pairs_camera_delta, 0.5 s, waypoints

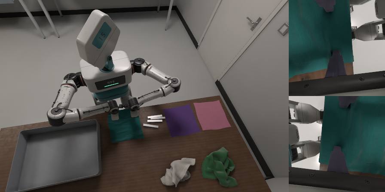R -225 163 1138, -9 39 92, 19 91 -37, 0. L -94 144 1159, -9 38 92, -19 -91 36, 0. Base. Camera 1888, 6 -51 -86

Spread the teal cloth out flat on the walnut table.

R: position x=+5 y=+22 z=-12 rotation rx=-0.2 ry=+0.2 rz=+0.5 | L: position x=+5 y=+23 z=-12 rotation rx=-0.2 ry=+0.0 rz=-0.1 | base forward=+0 left=+0 turn_left=+0.0
